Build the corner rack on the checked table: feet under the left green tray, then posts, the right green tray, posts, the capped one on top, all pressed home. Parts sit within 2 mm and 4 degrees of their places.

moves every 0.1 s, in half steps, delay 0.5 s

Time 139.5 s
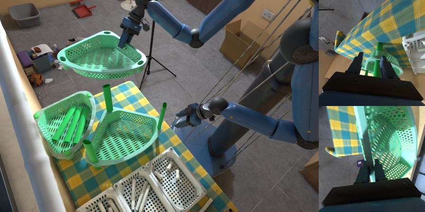C554 R473656441463581455449441437019e568647461 L548701368443581514483504402050e651638324

R490450441500486502500
R502458433500484502500
R513468429500484500500
R522480427498484500500
R530490427498486502500
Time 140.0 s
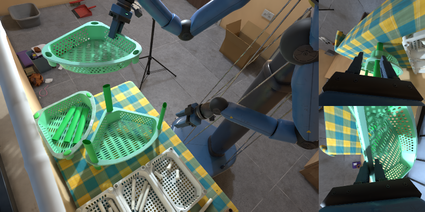C554 R465638432469581451456442431019e551636459 L548701368443581514483504402050e651638324

R536500428498488502500
R537508430498488502500
R539512433498488500500
R540516435498488500500
R540520435498488502500
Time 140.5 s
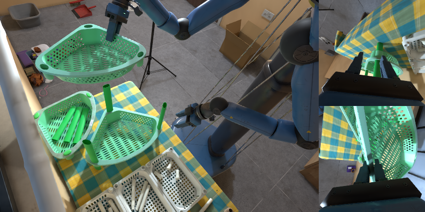C554 R468630413476582447467442425019e545630451 L548701368443581514483504402050e651638324

R542524437498488502500
R544528440498488500500
R541536443498488500500
R535544450498488502500
R526550467498490502500
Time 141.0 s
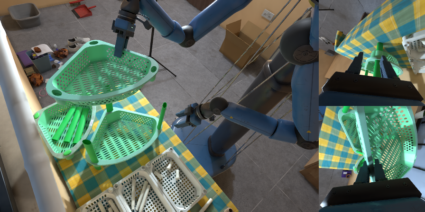C554 R479633394482581444476441423019e550634443 L548701368443581514483504402050e651638324

R514550484498494502500
R505546495498496500500
R502536500
R500518502
R500504500
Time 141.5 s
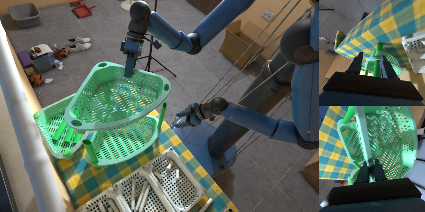C554 R489644378488581442485441421019e558639437 L548701368443581514483504402050e651638324

hold
hold
hold
hold
hold
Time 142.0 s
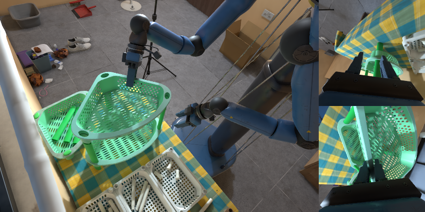C554 R490653377490580441487440421019e563642438 L548701368443581514483504402050e651638324

hold
hold
R500500500500500500500
R500500500504500501500
R500500498506500501500
R500500498504502501500
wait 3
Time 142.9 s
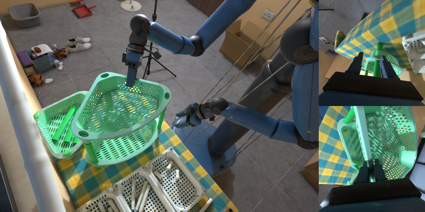C554 R490654377490581442487441420019e563642438 L548701368443581514483504402050e651638324

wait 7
R502498498
hold
hold
hold
hold
hold
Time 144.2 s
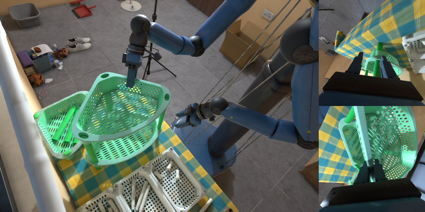C554 R490654377489583445487444418019e562641437 L548701368443581514483504402050e651638324

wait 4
R500502500
R500506500
R500508500
R502506500
hold
hold
R500498502500498500500
R498496502
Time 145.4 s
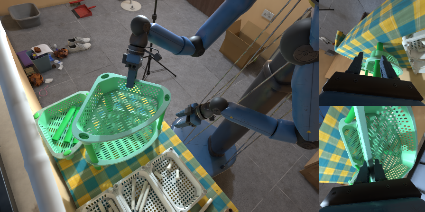C554 R490655377489583445487444419019e563642437 L548701368443581514483504402050e651638324

R498496500500500500500
R500498500
R500498500500500500500
hold
hold
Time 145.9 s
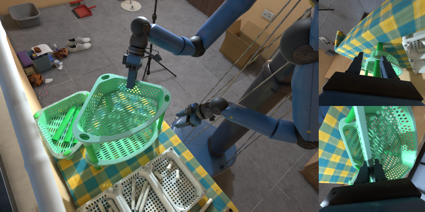C554 R491656377489583445487444418019e563642437 L548701368443581514483504402050e651638324

hold
hold
hold
hold
R502500500
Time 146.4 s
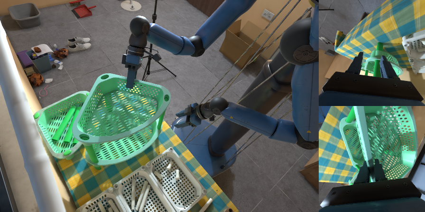C554 R490655377489583446487445418019e562641437 L548701368443581514483504402050e651638324

R502500500498502502500
R502502500
R502504500
R502506498
R500506500
R500502500
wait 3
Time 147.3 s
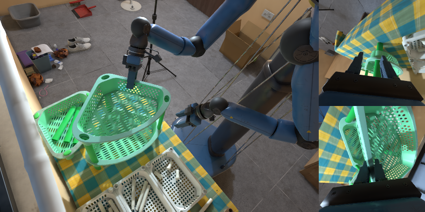C554 R491656377488583445487444418019e563642437 L548701368443581514483504402050e651638324

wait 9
R500498502
R498498502500498500500
R498502502
R500506500498500502500
R502506500
R502504500
R500502500
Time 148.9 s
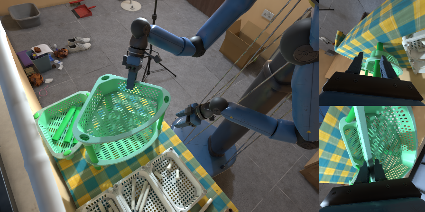C554 R490657377489583445487444418019e564642438 L548701368443581514483504402050e651638324

R500500500498500500500
hold
hold
hold
hold
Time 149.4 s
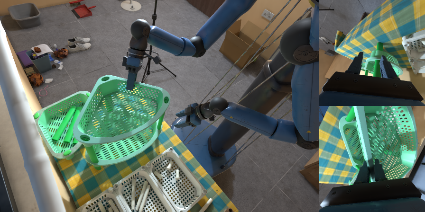C554 R490658377488583445487444418019e564643438 L548701368443581514483504402050e651638324

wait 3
R500504500498500500500
R500508500496500499500
R500508502
R500508502496500499500
R500508500494500499500
R500508500
R500506502
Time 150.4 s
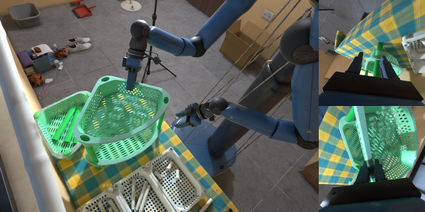C554 R490659377489582444487443419019e564643438 L548701368443581514483504402050e651638324

R500502502
R500498500
R500496500
hold
hold
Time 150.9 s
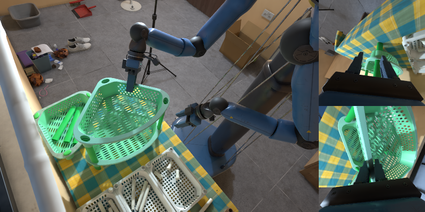C554 R490662377490580442487441421019e565643439 L548701368443581514483504402050e651638324

hold
hold
hold
hold
hold
hold
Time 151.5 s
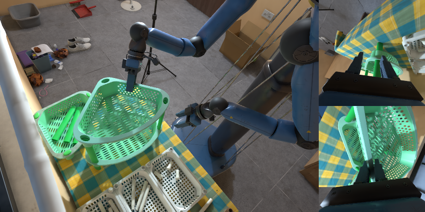C554 R490661377490581442487441420019e565643439 L548701368443581514483504402050e651638324

hold
R500498500500500500531
hold
hold
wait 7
R504486511500500500488 L498488508502502500500
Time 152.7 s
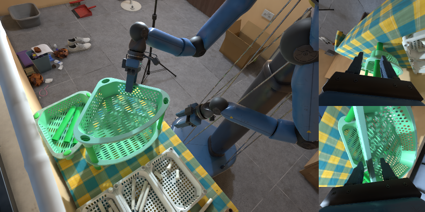C554 R490661377490581442487441420050e565643439 L548701368443581514483504402050e651638324

R505468524 L494474517503506503500
R507450536 L492458529505512505500
R507440544498504498500 L490446537509514506500
R500450549499528485500 L491442541511516506500
R493468552500552473500 L494444540509516506500
R484486554497566467500 L496456530507512504500
R475502558497574467500 L497470522505508503500
R469516559497576467500
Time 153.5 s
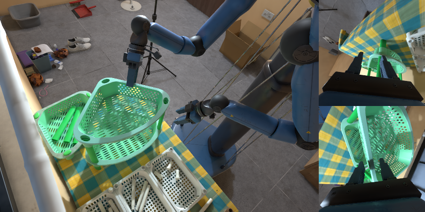C554 R491655382489581442487441421038e564643441 L547696372442579518478506403050e650638323

R463526560495576468500 L499496504
R456536560492576470500
R450544561492578472500
R444552560491578474500
R441558557493576476500
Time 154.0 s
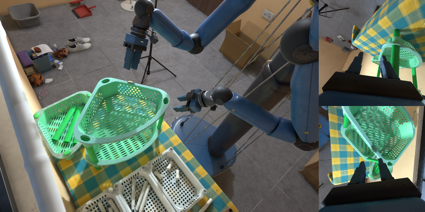C554 R488647397481583447438448441038e563643445 L545683381441574531466512407050e649639323

R439562555492572478500
R438564552492570482500
R436566550491570486500
R439566548491568486500
R441562545490566488500
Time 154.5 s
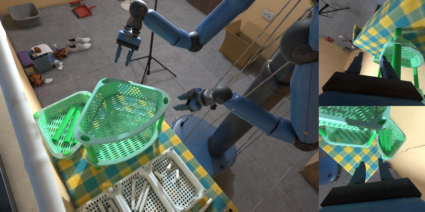C554 R475658413471587459405471505038e562643449 L545682381441574532466512407050e649639322

R447556538490564490500
R464538525491552494500
R481518512495536497500
R493506505498518500500
R498498500500506500500
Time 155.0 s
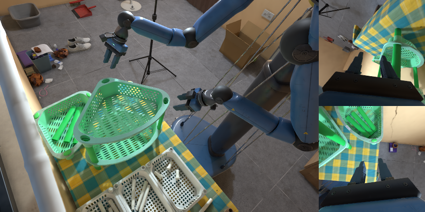C554 R458677428465590473426491567038e556640452 L545682381441574532466512407050e649639322

hold
hold
hold
B502496505
B506487515
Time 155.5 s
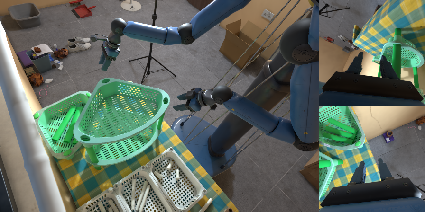C554 R449686434462591483460500591038e552636452 L545682381441574532466512407050e649639322

B510477526
B515469535
B519462543
B522455551
B525450558
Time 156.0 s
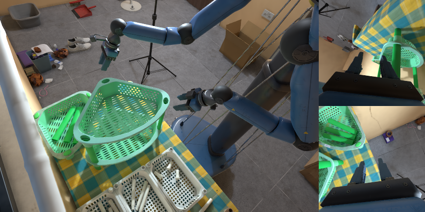C554 R449685433462591483459500591038e551636452 L545682381441574531467513407050e649639323

B528446563
B529444566
B530441569
B530441569
B530442568
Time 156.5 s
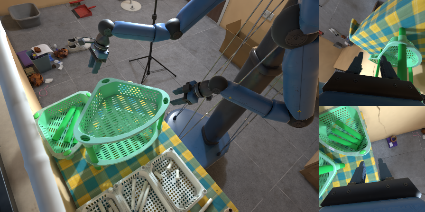C554 R437686425465591477445500583038e536636459 L540682390436574521482512402050e652639346

B529445564
B526449560
B523454554
B519460546
B515468537
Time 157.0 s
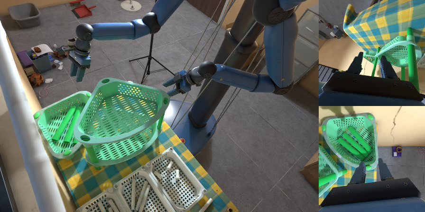C554 R420686408472591468425500566038e508636466 L529682400433574504508512401050e649639386

B511476528
B507485518
B503494508
B501498502
B500499501
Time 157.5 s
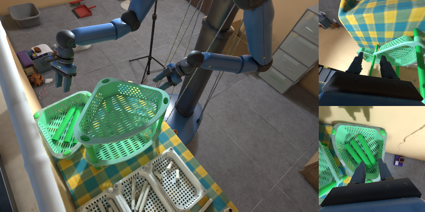C554 R411686391480591463413500550038e484636466 L519682406434574490528512405050e638639419

B500498502
B501497503
B502496503
B502496504
B502495506
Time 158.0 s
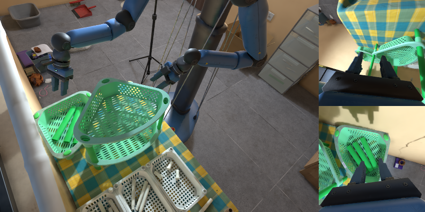C554 R410686386481591463411500545038e477636465 L517682406434574487533512406050e634639427

B503494507
B503493507
B503493508
B503493509
B504492509
